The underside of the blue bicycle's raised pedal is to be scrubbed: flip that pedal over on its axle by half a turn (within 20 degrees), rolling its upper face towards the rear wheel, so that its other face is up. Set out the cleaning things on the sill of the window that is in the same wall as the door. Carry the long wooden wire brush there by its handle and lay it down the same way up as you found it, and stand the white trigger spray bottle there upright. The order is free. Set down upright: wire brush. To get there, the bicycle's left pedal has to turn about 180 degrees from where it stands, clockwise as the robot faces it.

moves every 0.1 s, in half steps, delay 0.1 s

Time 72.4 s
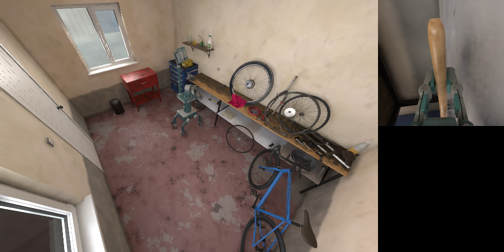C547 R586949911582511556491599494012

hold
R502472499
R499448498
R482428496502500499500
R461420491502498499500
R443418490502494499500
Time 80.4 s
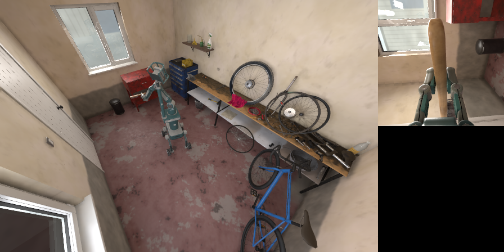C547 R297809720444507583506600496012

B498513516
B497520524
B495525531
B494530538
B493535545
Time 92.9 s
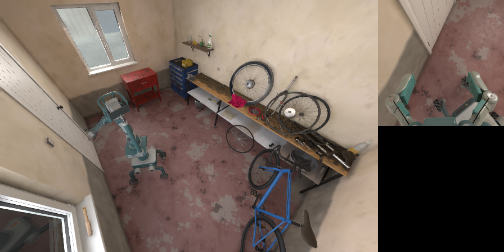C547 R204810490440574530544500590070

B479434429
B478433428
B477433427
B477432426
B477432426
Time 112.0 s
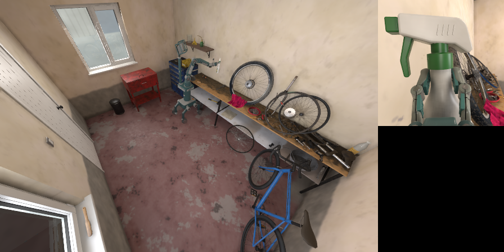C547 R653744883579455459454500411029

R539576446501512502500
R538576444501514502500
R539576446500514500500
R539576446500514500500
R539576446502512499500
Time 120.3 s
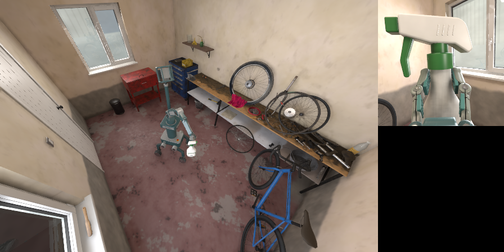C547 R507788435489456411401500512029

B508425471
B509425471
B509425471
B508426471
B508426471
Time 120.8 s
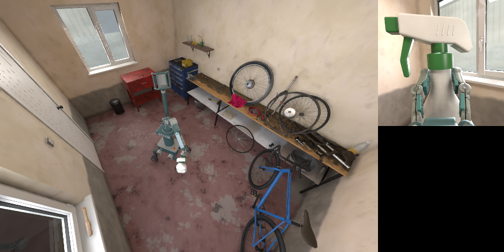C547 R479788387479456413403500523029

B508426471
B508427472
B507429472
B508431473
B508432473
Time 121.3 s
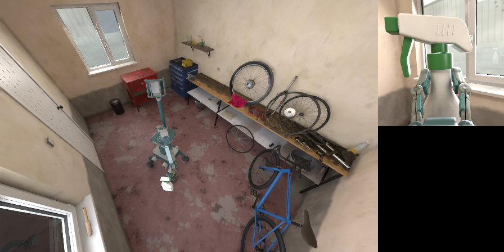C547 R447788343470456415406500534029

B508434474
B507435475
B507438476
B507441477
B506443478
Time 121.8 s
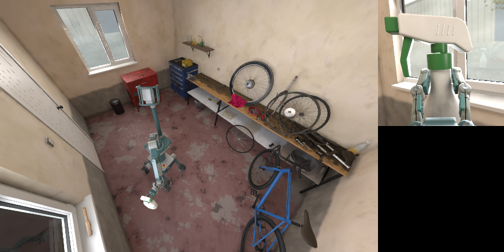C547 R414788306461456419410500543029

B506445479
B506448480
B506452481
B505455482
B505458483
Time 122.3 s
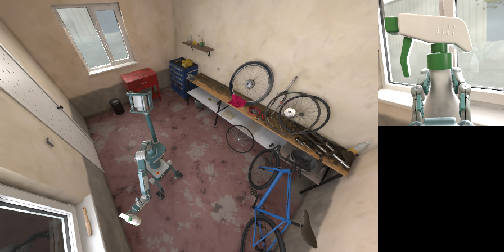C547 R384788279455456422413500550029

B505461485
B505465486
B504469488
B503473489
B503476491
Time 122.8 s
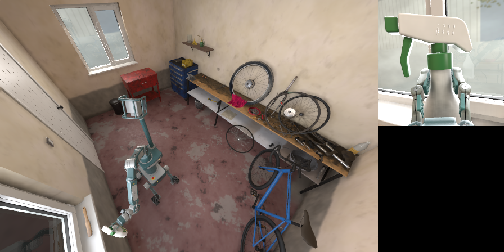C547 R361788260451456425416500555029

B503480492
B502484494
B502488495
B501491497
B501495498
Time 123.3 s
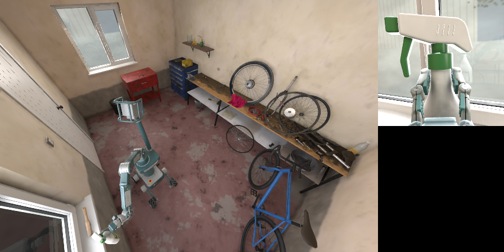C547 R351788253449456426418500557029

hold
hold
hold
hold
hold
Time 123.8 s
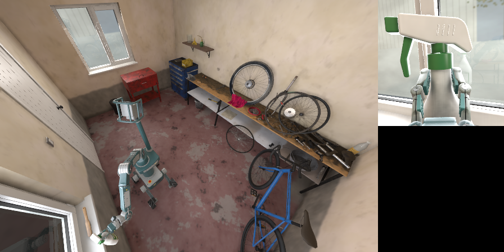C547 R350788252448456426418500557029

R483500490500502500500
R467508479500506500500
R450516470500508500500
R443520463500508500500
R433524457500510500500
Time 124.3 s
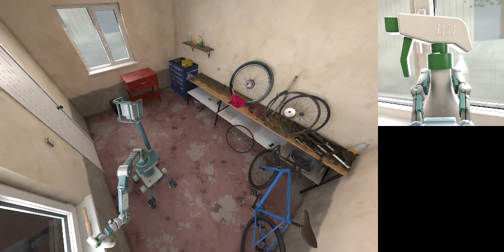C547 R343791248446456428420501560029

R427526452500512500500
R426526450500512500500
R432526456501510502500
R444524465501510502500
R454522472500508500500
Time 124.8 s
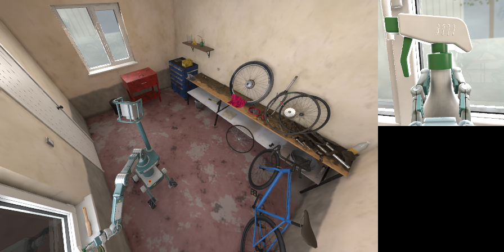C547 R324800234439456434427500568029

R468520481500504500500
R478520487500504500500
R487522492
R493526498
R497524502
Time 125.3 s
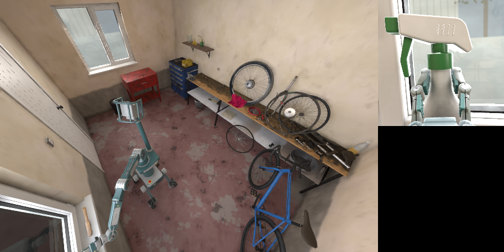C547 R316808228435456438431500572029

R500520503
R501508504
hold
R500500503
hold
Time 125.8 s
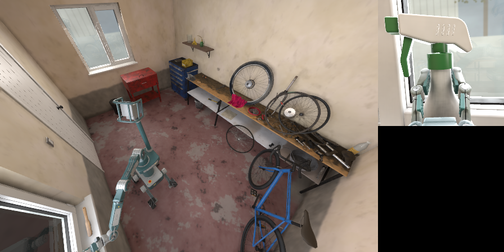C547 R316813228436456438430500572029

R500504503502500499514
hold
hold
hold
R502494506
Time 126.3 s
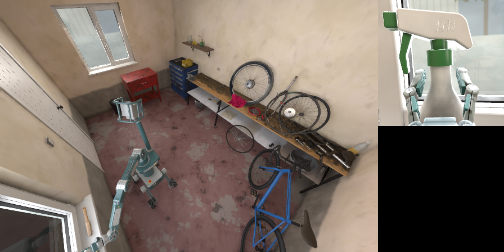C547 R316814228435456437430500572043

R514494515
R526494528
R536496538
R543494545
R554492552
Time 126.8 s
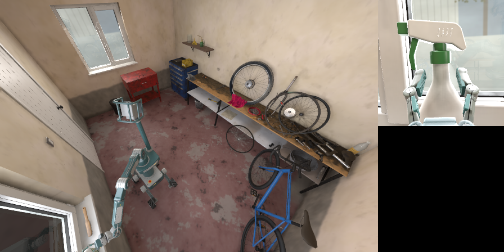C547 R322814234435457437430500572043

R559486559500500500527
R555476557
R547468550
R540466540
R528468531
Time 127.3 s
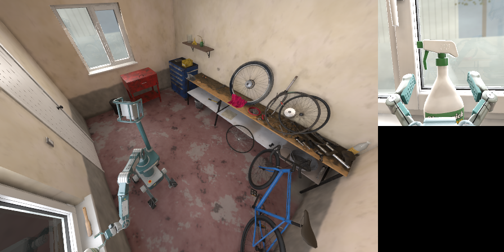C547 R336809248436457437430500571070

R516478518
hold
hold
R500496503
hold
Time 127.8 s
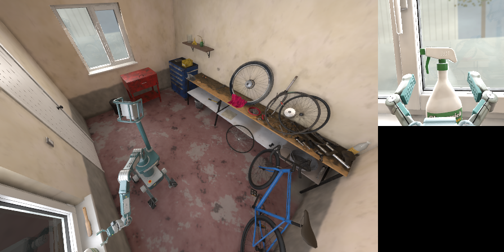C547 R339806251435457437430500572070

hold
hold
hold
hold
hold
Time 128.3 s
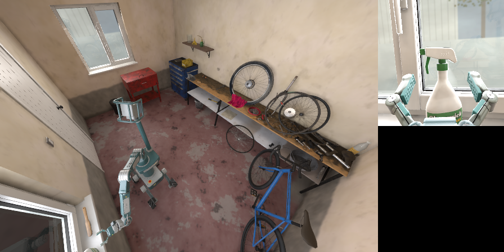C547 R339806251435457437430500572070

done
